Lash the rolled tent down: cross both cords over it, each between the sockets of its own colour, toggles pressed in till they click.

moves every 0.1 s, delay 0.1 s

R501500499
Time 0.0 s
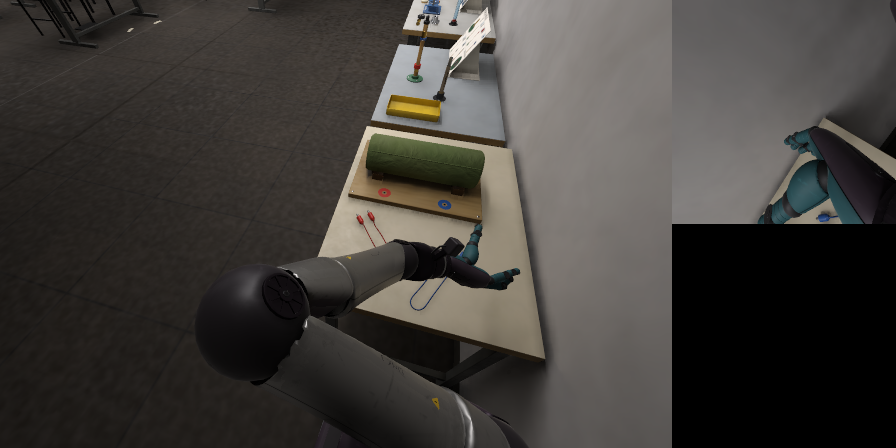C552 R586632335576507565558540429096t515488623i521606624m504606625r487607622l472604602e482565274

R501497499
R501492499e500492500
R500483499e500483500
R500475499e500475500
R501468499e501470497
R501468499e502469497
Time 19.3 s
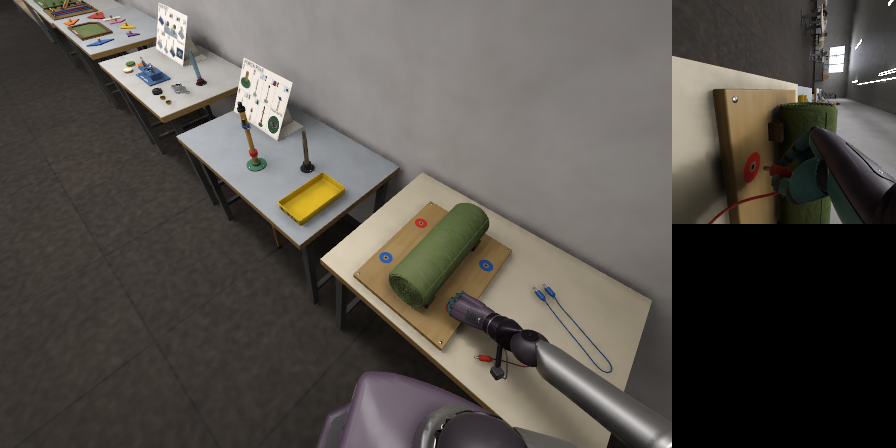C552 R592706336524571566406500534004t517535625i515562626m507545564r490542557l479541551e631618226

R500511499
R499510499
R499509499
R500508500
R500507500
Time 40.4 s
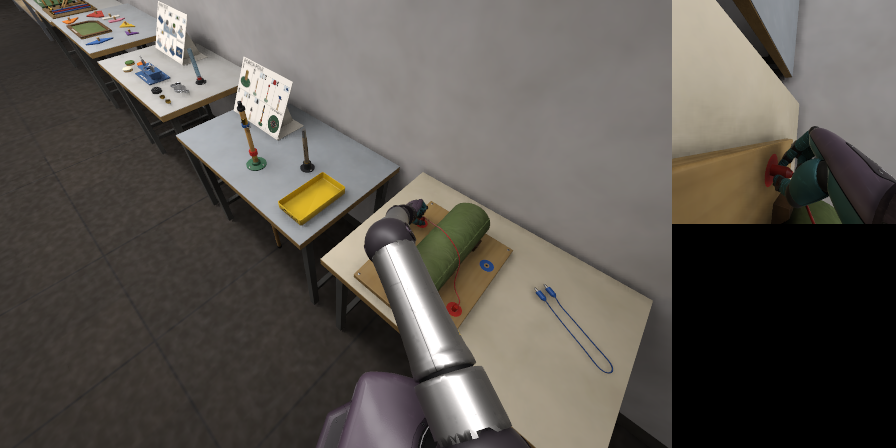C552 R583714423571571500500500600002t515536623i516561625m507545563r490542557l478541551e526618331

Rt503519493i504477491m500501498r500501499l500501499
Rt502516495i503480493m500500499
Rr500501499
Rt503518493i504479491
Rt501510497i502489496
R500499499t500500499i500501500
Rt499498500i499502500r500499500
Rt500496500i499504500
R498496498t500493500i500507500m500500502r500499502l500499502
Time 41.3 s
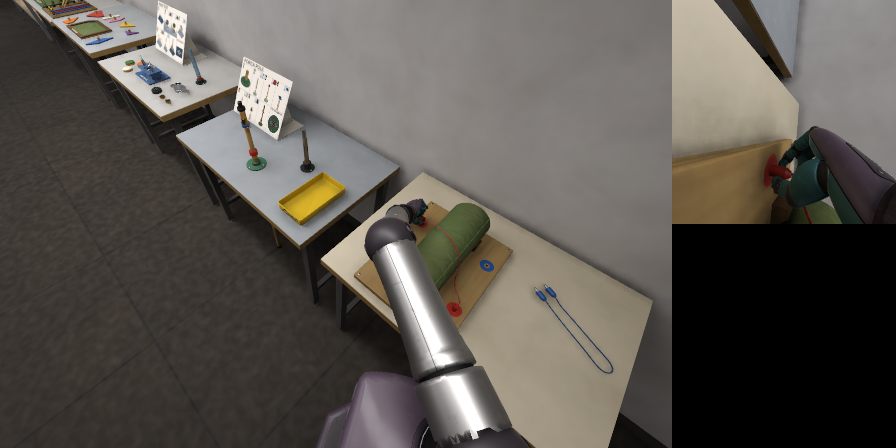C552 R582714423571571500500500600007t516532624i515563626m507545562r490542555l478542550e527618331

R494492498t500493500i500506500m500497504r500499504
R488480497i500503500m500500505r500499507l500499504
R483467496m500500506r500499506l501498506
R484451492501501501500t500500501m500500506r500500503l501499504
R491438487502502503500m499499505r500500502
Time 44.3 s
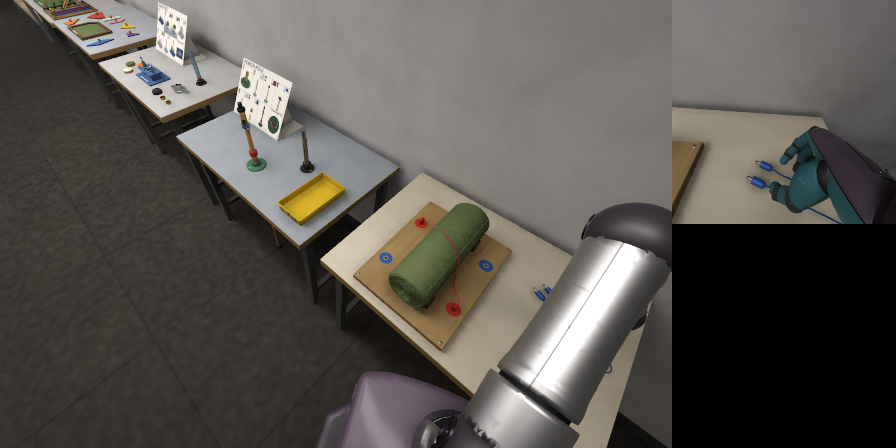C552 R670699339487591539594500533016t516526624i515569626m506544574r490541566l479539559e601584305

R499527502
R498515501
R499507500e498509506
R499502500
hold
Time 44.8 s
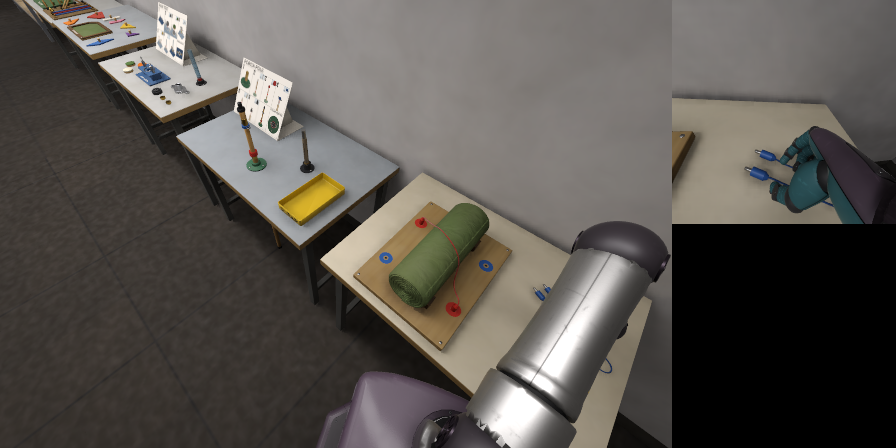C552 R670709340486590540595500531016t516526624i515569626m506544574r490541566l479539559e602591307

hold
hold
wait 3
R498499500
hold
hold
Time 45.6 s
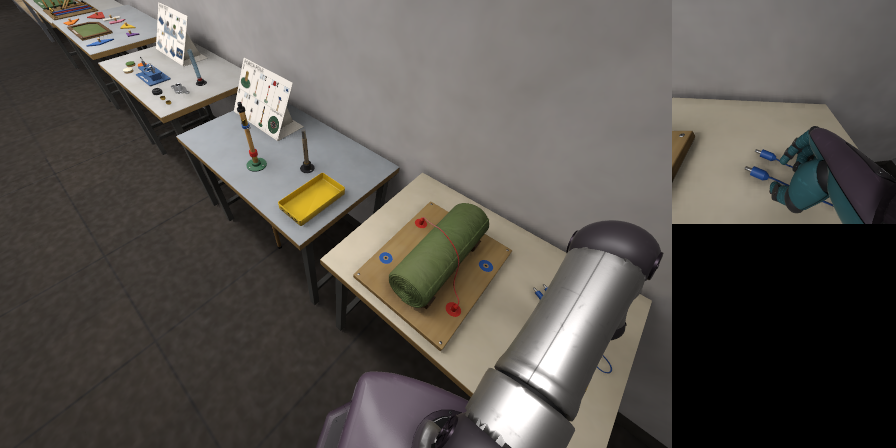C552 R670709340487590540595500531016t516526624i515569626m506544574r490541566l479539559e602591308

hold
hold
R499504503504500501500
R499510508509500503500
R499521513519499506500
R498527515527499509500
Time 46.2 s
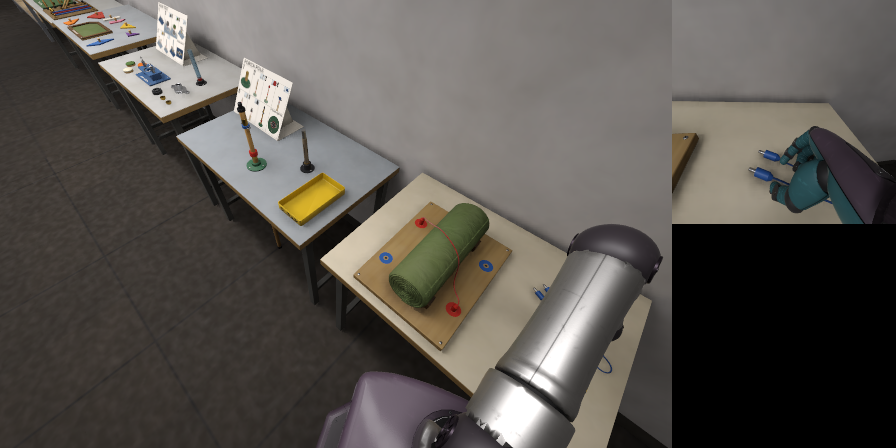C552 R670712343484586549595500532016t516526624i515569626m506544574r490541566l479539559e605596306

R498529513524500508500
R497525511517501505500
R497516508
R498510504
R499503501501500500500
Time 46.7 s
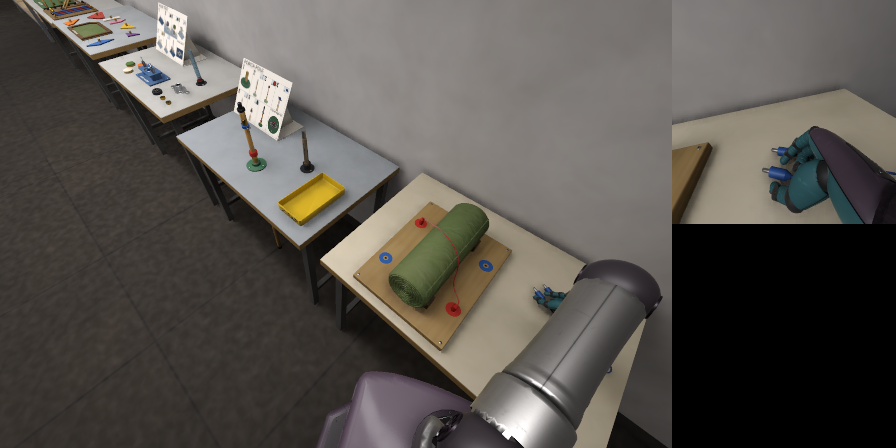C552 R669721348478571567595500531016t516526624i515569626m506544574r490541566l479539559e613609301

R499501500
hold
hold
hold
Rt499499500
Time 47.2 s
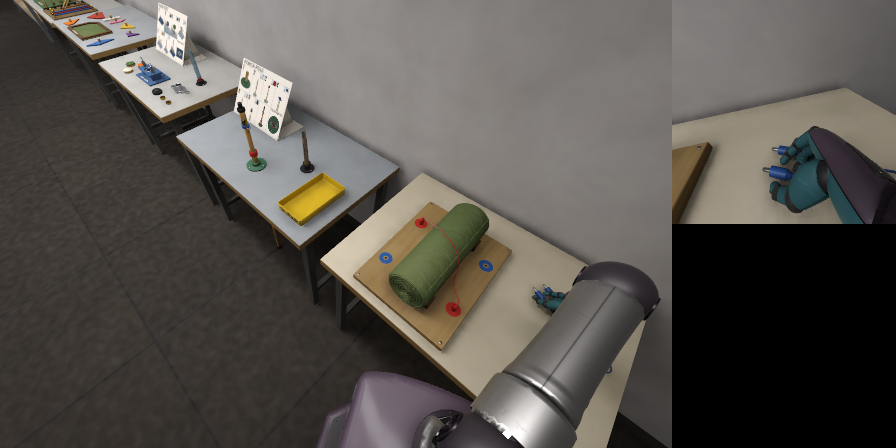C552 R669722349478571567595500532015t516526624i515569626m506544574r490541566l479539559e613610301

hold
R498500500
hold
hold
hold
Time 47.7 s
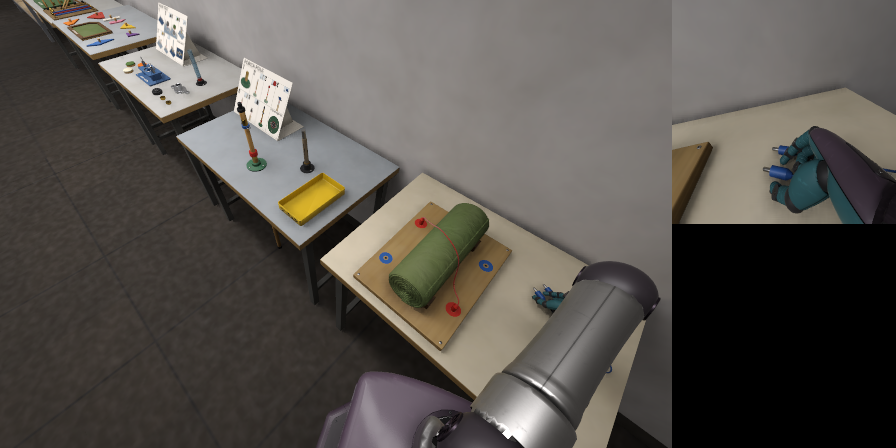C552 R668722349478571567595500531015t516526624i515569626m506544574r490541566l479539559e613610301

R499502500t499503501i500494500
R499503500
R499504499t499505500i500494500
Rt498507499i500493499
Rt498507499i500493499
Ri500493500
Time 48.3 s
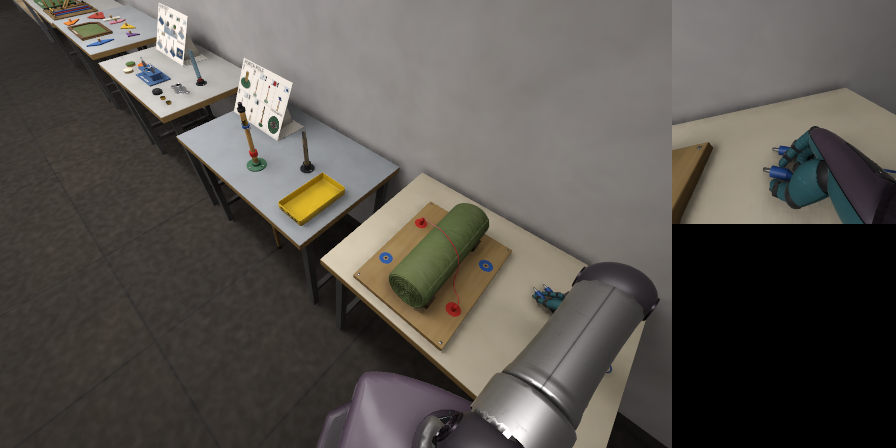C552 R669722349478571567595499532007t517531625i516562626m506544574r490541566l479539559e613611301

Rt498502499i500497499
R498503499t499508497i501492497m500500498r500500499l500500499
R498500499t500514495i502487494m500500497r500500497l500500497
R498495499t500516495i502485494m500500497
R497485500500499500500m500500497r500500497l501500497
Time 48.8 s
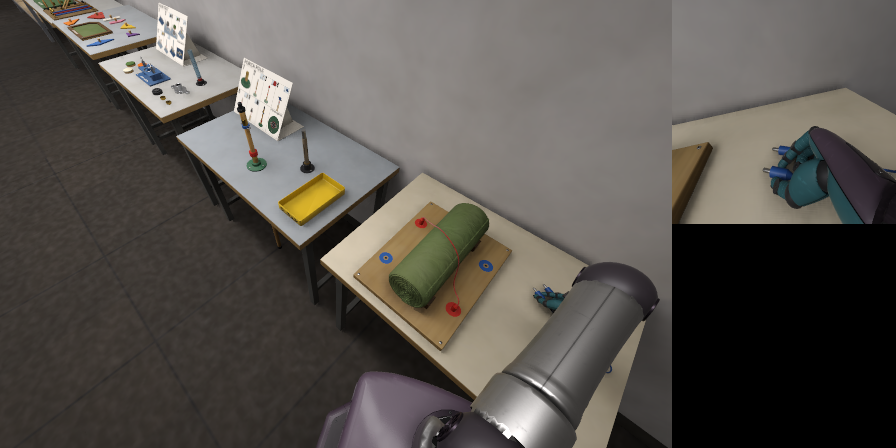C552 R669722349478571567595500532004t517533624i516559625m506544572r490541564l479539557e613610301

R496473502500497497500t500512496i502488496m500500497r500500497
R492463505500490489500t500508498i501493498m500500497l501501498e489475508
R487460508500482481500t500506499i501494499m500500497r500500497l500500498e485476511
R484464510500476475500i501494498m500500497l500500498e485483512
R484470511500473472500t501508498i501492498m500500497r499501497l500500498e488490510
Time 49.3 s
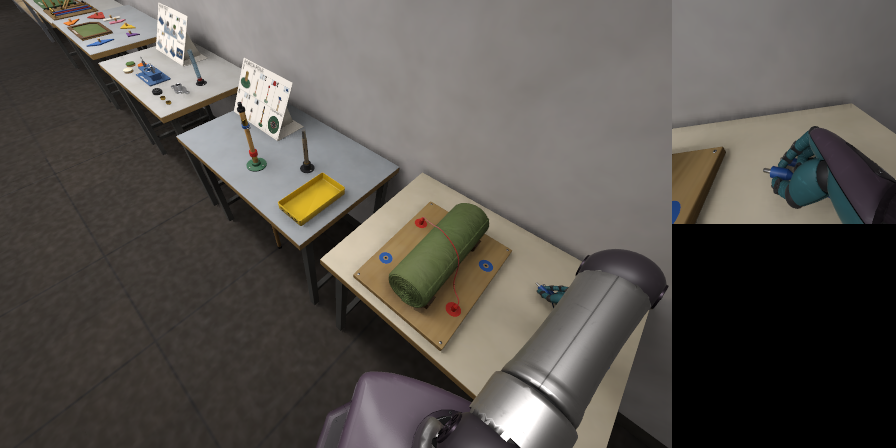C552 R666710351479574564589487544005t516532624i516560626m506544568r491540560l479540554e608601304

R484476510500473471500t501510497i501490497m500500497e489496510
R483480511500473471500t502512496i502489496m500500497l500501499
R481482511500473472500t501513496i502488496r500501498l500501499
R480484512500473472500t501511496i502489496
R479485512500473472500t501509497i502491497m500501499r500501499l500501499
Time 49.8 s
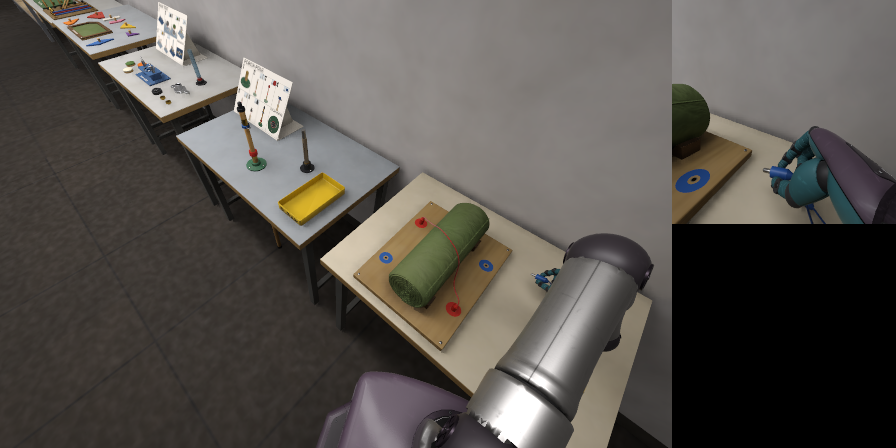C552 R659700355489582556552456574004t516533624i516559625m506545564r490542557l478541552e604599309

R479487513500473472500t501508498i501493498r500501499
R478488513500473472500t501507498r500501500
R478490513500473472500i500494498m500499501
R477491513500473472500l500500501
R477493513500473472500r500500501
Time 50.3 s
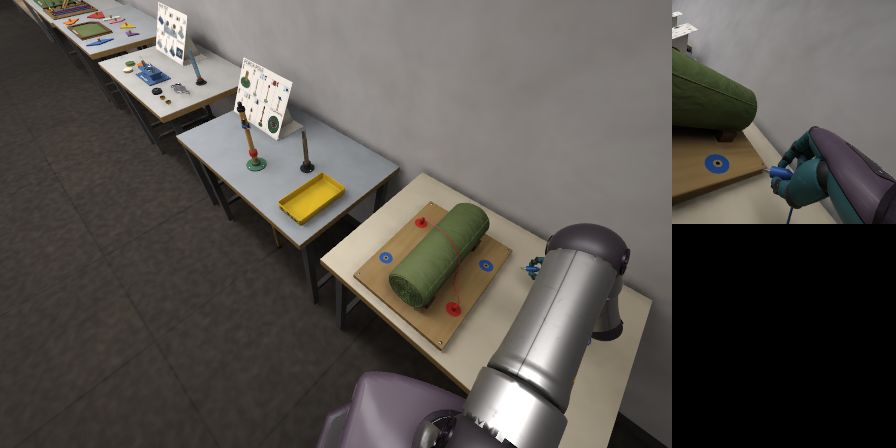C552 R650695361502584554498446584005t516532624i516560625m506545563r490543556l478542551e597599314

R477494514500473472500e480506516
R477496514500473472500
R476498514500473471500
R477499513500473471500
R477502513500473472500
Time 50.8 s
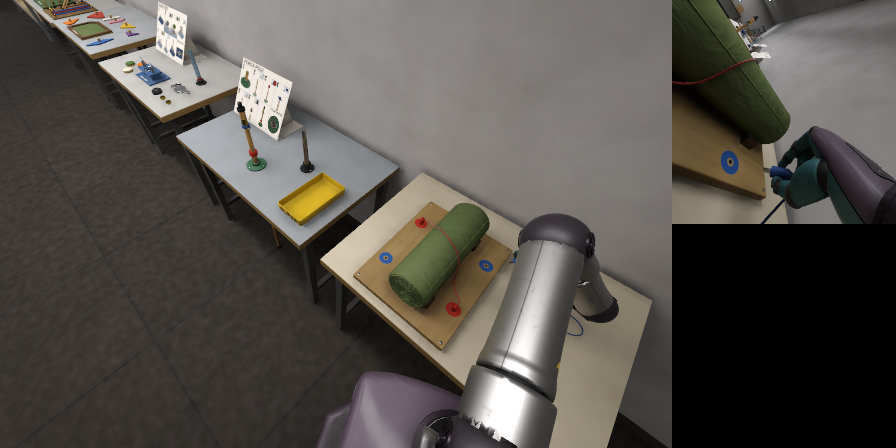C552 R641694367516580557444459572005t516532624i516560625m506544564r490543557l478542552e588601320

R478505513500473472500
R478510512500474474500
R480514511500477476500
R484519509500481480500
R487522507500486485500
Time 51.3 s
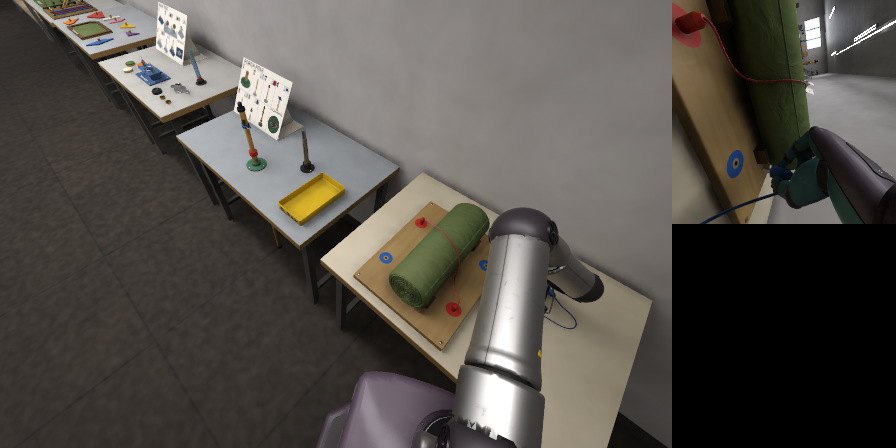C552 R632697373523573565411489544005t516532624i516560625m506544564r490543557l478542552e579605326

R492521503500491490500
R496516501
R498509500500498498500
hold
R500500499
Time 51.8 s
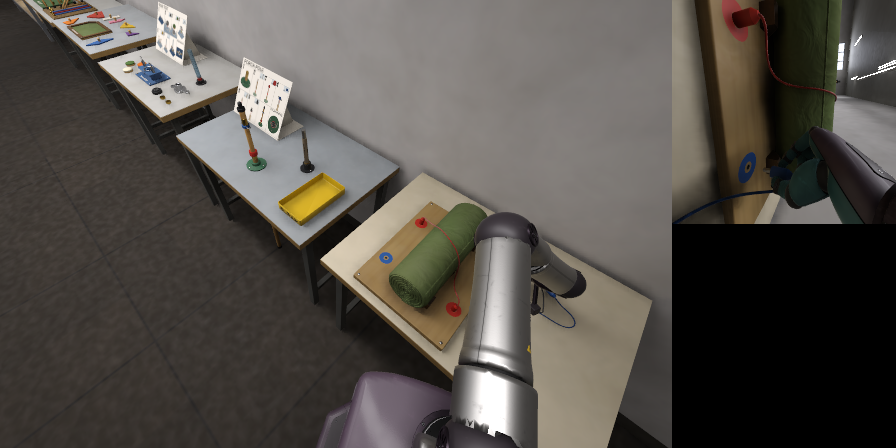C552 R630704375524570567406500534005t516532624i516560625m506544564r490543557l478542552e577609327

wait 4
R501499499
hold
hold
hold
R500505498500500501500
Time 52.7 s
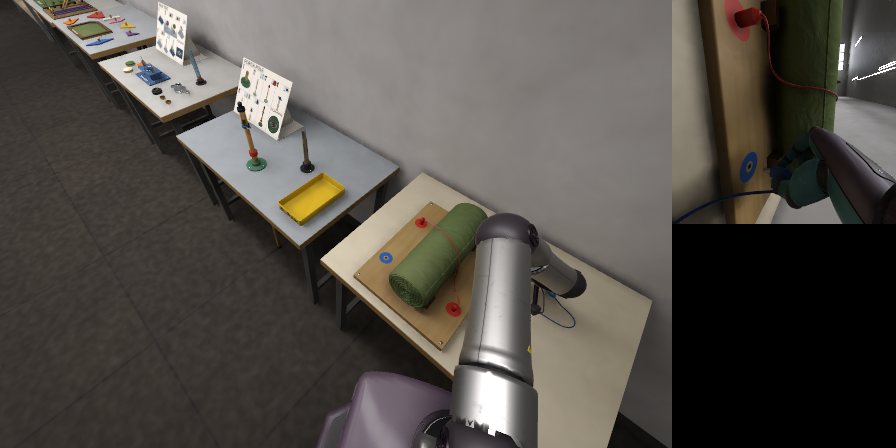C552 R630704375524570567406500534005t516532624i516560625m506544564r490543557l478542552e578609327

R501510498
R502514498500500502500
R502513498
R501511498t500506499l501500500
R500509498
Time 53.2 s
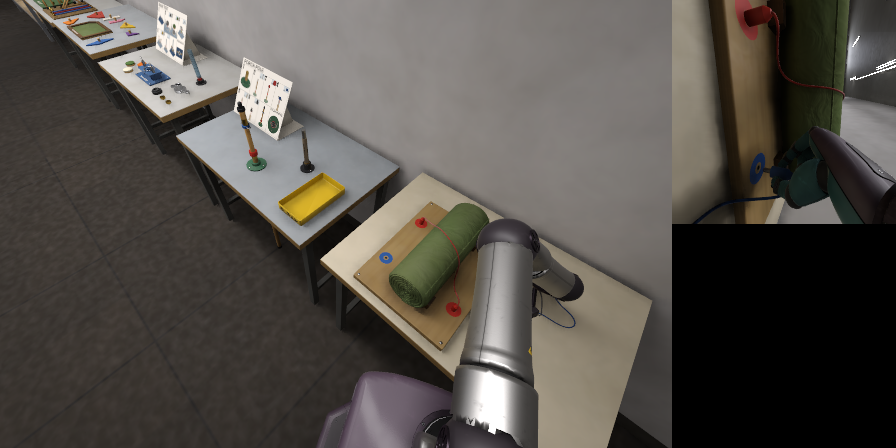C552 R631709374523571567406498534005t516532624i516560625m506544564r490543557l478542552e580613326

R499508499
R500507500
R500505500
R500504499
hold
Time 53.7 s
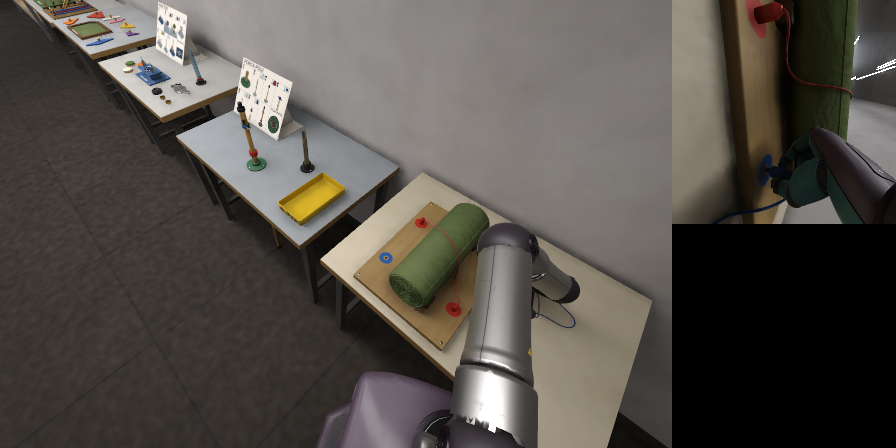C552 R631712375523570567406498534005t516532624i516560625m506544564r490543557l479542552e581616326

Rt501508498i501492498
Rt502510497i502490497r500500499
Rt502511496i502489496m500501499l500500499
Rt502512496i502487495
Rt502513496i502486495
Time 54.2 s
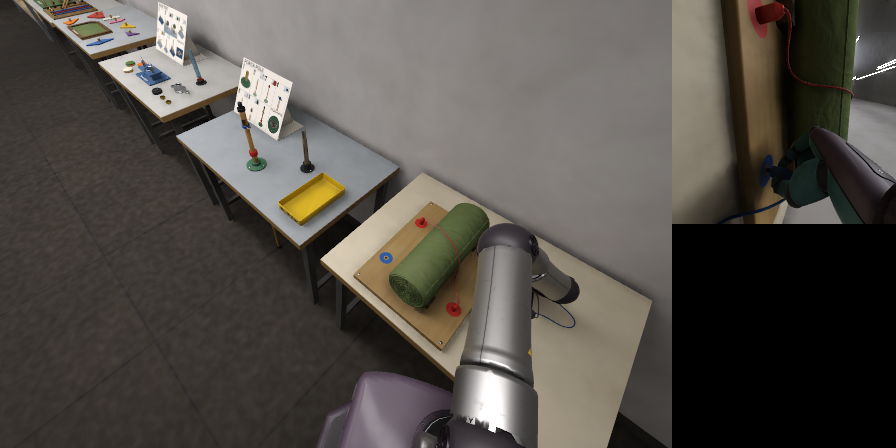C552 R631712375523570567406498534005t516533624i516560625m507545563r490542557l478542551e581616326

Rt503523491i504477490
R499502499t504532486i506469484
R500504499t504532485i505468483
R502506498t504531486
R503508498
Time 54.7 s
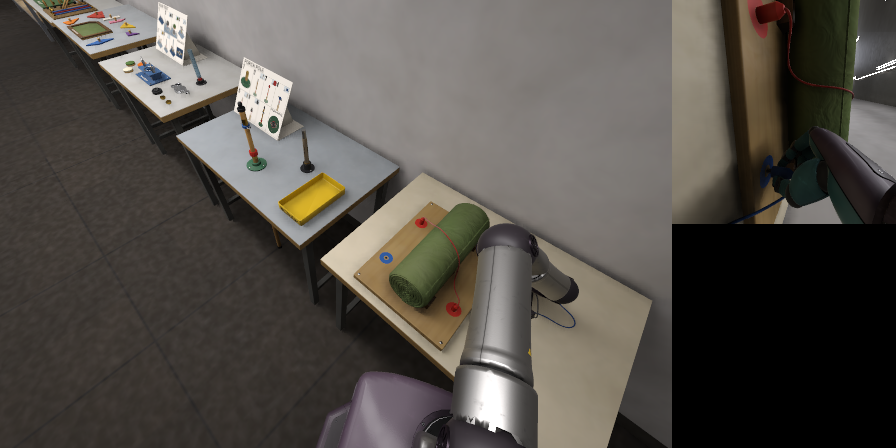C552 R631713375523570567406498534003t515534624i516559625m507545563r490542556l478542551e581616326

R504509499t506531485r499501499
R504509499
R503510499500501500500
R503511498
R502512498t506529486
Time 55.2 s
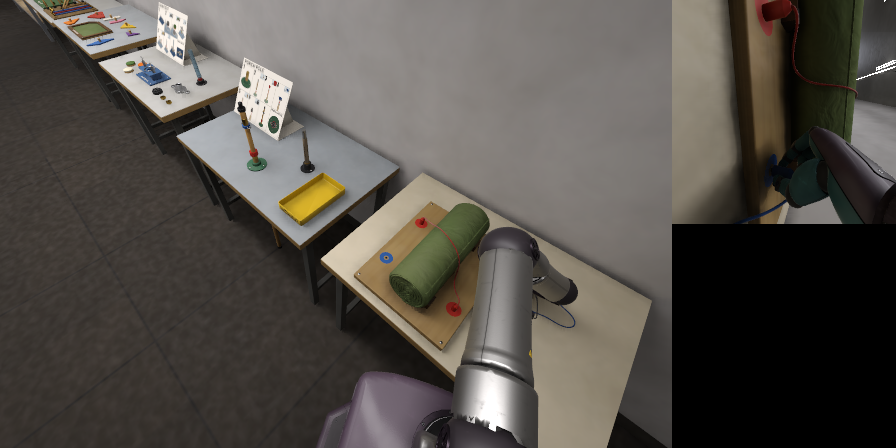C552 R631715375522570568406497534002t515535623i516560625m507545563r490543556l478542551e583618326

Rt504530486
hold
R501505498
R500501498
R499498498
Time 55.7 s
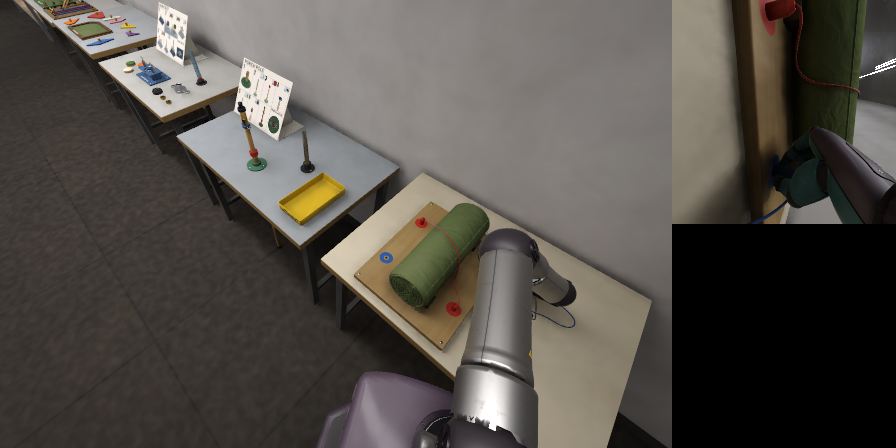C552 R631716375523570568406497534002t514536623i516561625m507545563r489543556l478542551e583619325

R498496498
R498496498
hold
hold
Rt502524490i504475489
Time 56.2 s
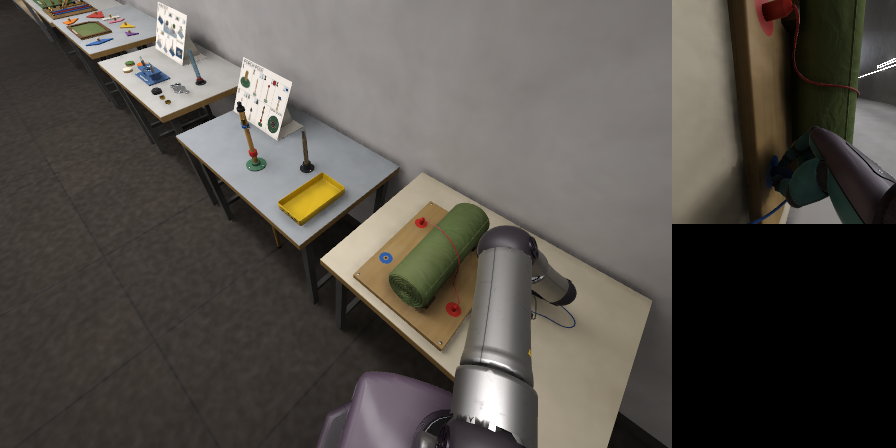C552 R630715374523570567406498535003t516535623i516560625m507545563r489543556l478542551e581617325

R499498498t500509497i501491497
Rt500499500i499501500
Rt500497500i499503500
R499497497t500496500i500505500
R500494496t500492500i500508500m500498503r500498504l500498504
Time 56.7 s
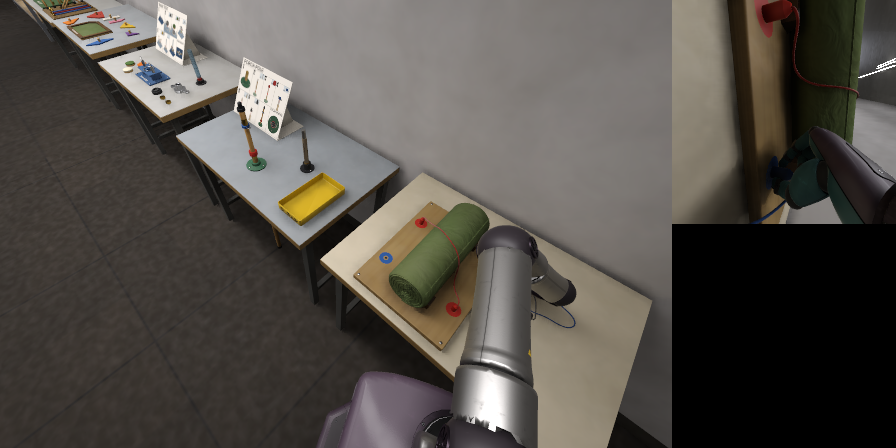C552 R630715374523570567406498534008t515531624i516563625m507545563r489543556l478542551e581617325

R503489489i499505500m500499504r500499503l500499503
R508483481500501501500t500496500m500498508r500498506l501498506
R519479472500507505500m500499507r500499504l501499504e512487494
R529478467500514511500m500500505r500500504l500500503e519489490
R531482471500522517500t500500501m500500502r500500502l500500502e524489487
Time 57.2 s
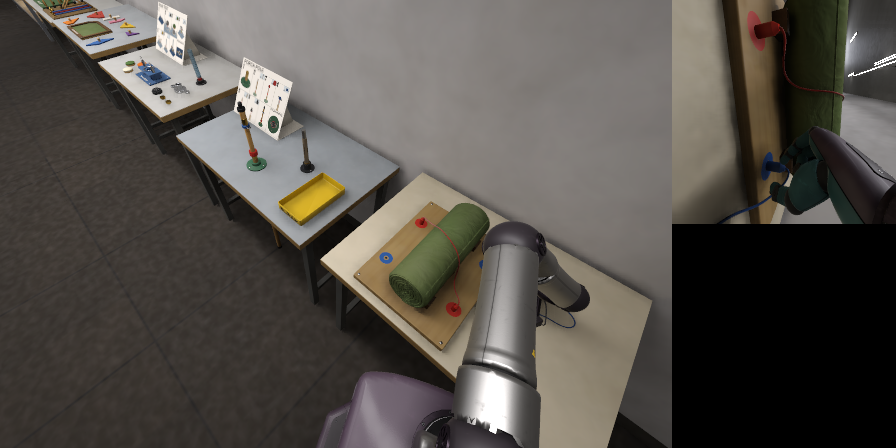C552 R636708366524572566409493541016t515525624i515569625m507543572r490541563l478539557e584612324

R527487478500527521500m500500502r500500502
R522491485500530523500m500501502r500500502
R520493488500531523500r500500502l501500501
R520494488500532523500
R520495489500532523500r500499501
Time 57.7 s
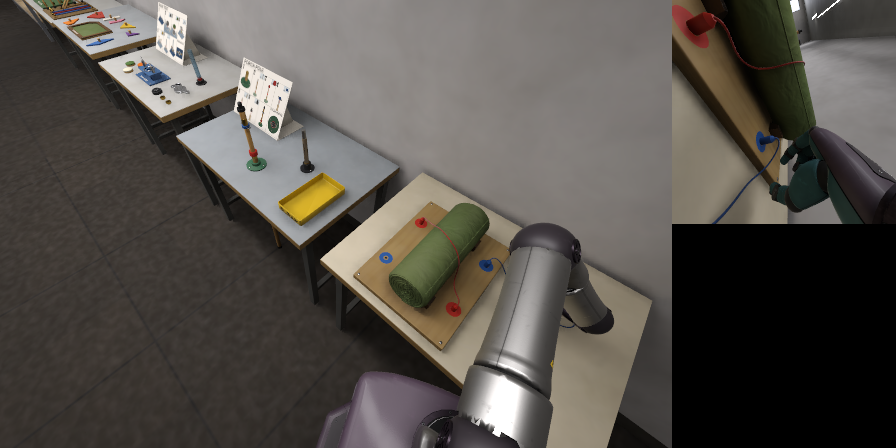C552 R646704358525580555441468574016t515525625i515569625m507544574r490541566l479539559e593607319

R520496489500532524500
R520495489500532524500
R520496489500532523500
R521496490500531523500
R521497490500531523500
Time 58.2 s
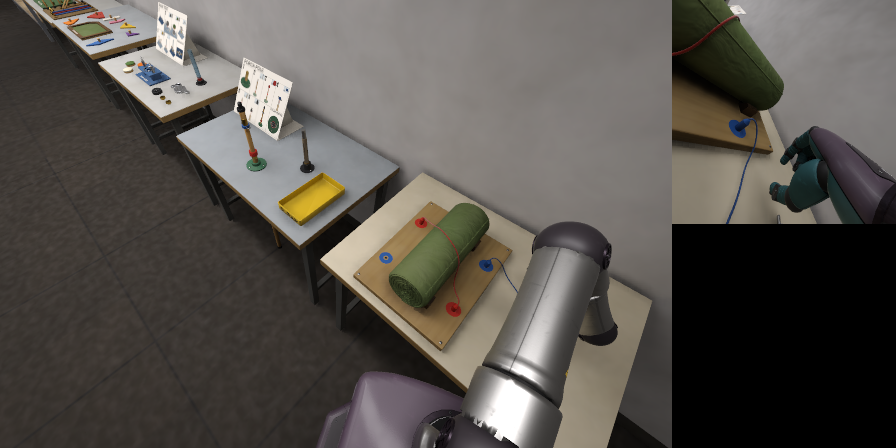C552 R655703354518588544496456590016t515525625i515569625m507544574r490540566l479539559e597600314

R522497490500532523500
R521498489500532523500e503487494
R522498490500532523500
R522499490500531523500
R522500491500531523500
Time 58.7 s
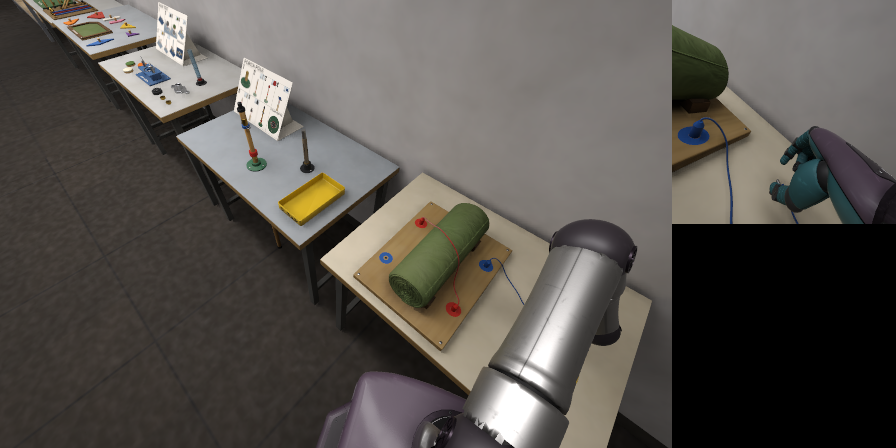C552 R664703349505592538551465578016t515525625i515569625m507544574r490540566l479539559e600594311

R522500490499532523500
R522501490499532523500
R523502490500530522500
R523505490500527520500
R522507492500521515500
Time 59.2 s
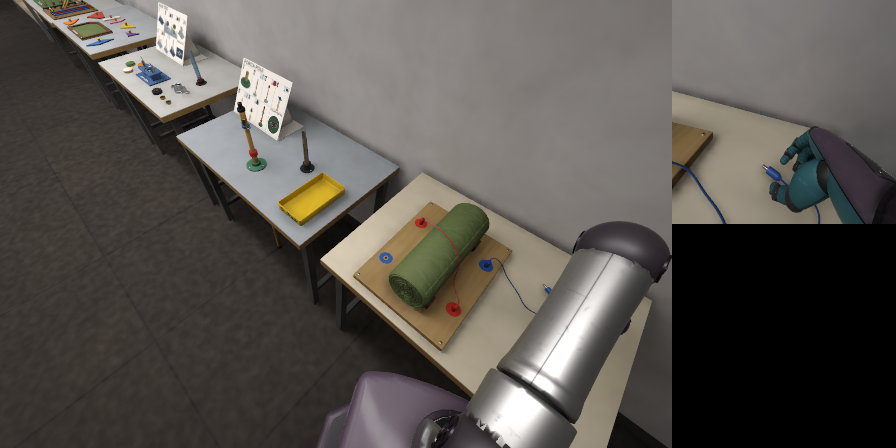C552 R672704346492592538586487549016t515525625i515569625m507544574r490540566l479539559e603590306

R519509493499516511500
R513510496499510507500e510510494
R508510498
R503507499500502501500
hold
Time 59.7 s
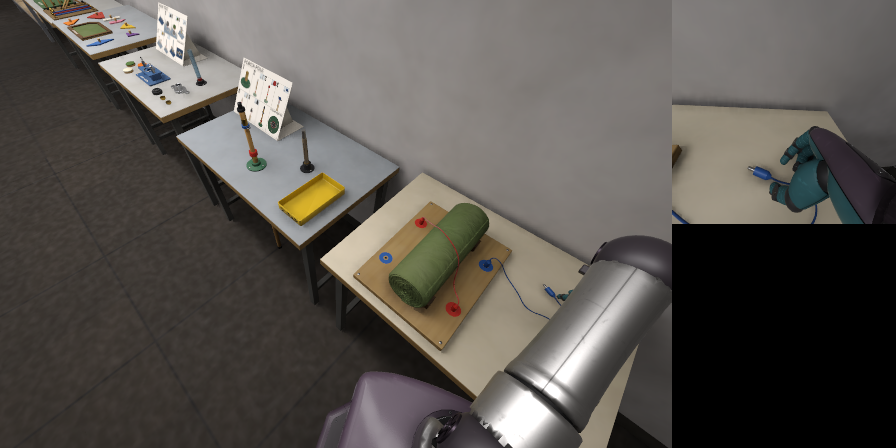C552 R679709344487591540595500532016t515525625i515569625m507544574r490540566l479539559e608593301

hold
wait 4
R498499500
hold
hold
hold
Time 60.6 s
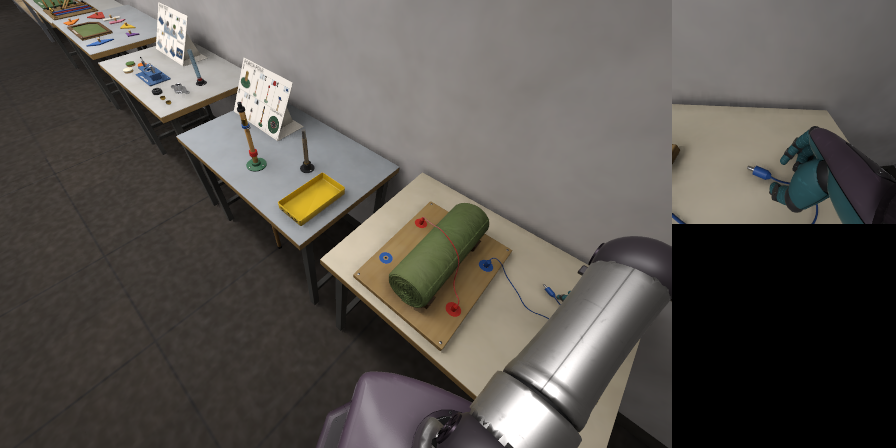C552 R679709344487591540595500532016t515525625i515569625m507544574r490540566l479539559e608593302

R500504503504500502500
R500510507509500503500
R500521511519500507500
R500527513527500509500
R499529512525500508500
